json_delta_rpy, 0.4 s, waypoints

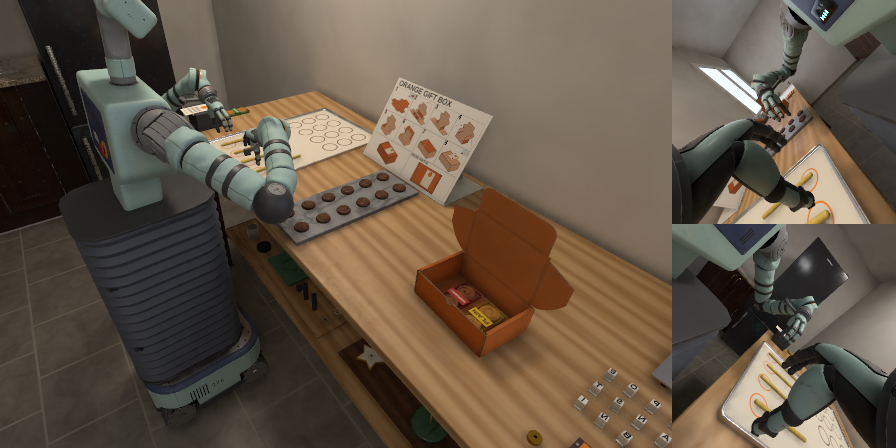R 315 -108 142, 3 37 -93, 8 92 37, 72, tips 13 -3 105, 17 81 106, 3 81 105. L 314 105 143, 4 -37 -93, -8 92 -37, 66, tips 13 0 105, 18 -79 105, 3 -78 105. Base. Camera -183 -1203 757, 48 64 -61, 80 -60 0

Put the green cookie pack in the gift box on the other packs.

{"right": {"position": {"x": 0.3, "y": 1.9, "z": 0.1}, "rotation": {"roll": -0.1, "pitch": 0.0, "yaw": 0.0}, "grip": 0.88, "thumb": {"thumb_x": 0.2, "thumb_y": 0.0, "thumb_z": 0.0}, "index": {"index_x": -0.3, "index_y": -0.7, "index_z": -0.4}, "middle": {"middle_x": 0.1, "middle_y": -0.5, "middle_z": 0.3}}, "left": {"position": {"x": 0.4, "y": 1.9, "z": -0.3}, "rotation": {"roll": -0.1, "pitch": 0.0, "yaw": 0.0}, "grip": 0.82, "thumb": {"thumb_x": 0.0, "thumb_y": -0.1, "thumb_z": 0.0}, "index": {"index_x": 0.0, "index_y": 0.6, "index_z": 0.0}, "middle": {"middle_x": 0.0, "middle_y": -0.2, "middle_z": 0.0}}, "base": {"forward": 18.4, "left": 106.6, "turn_left": 1.5}}
